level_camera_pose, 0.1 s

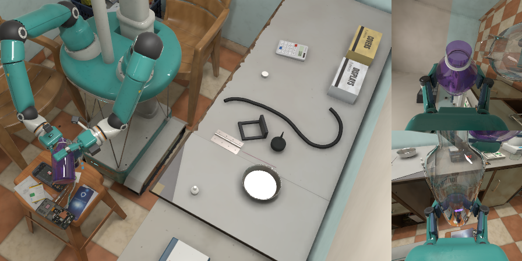R -383 1295 723, 73 34 -60, -63 0 -77, 58. L -383 1172 647, -76 10 -64, -4 98 21, 69. Camera 1403, 4 83 56, 100 -5 0
R404824431573534440437500423058 L404793412424510436496598521069

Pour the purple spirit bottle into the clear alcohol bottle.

R404824431573534440437500423048 L404793412424509435496598518058
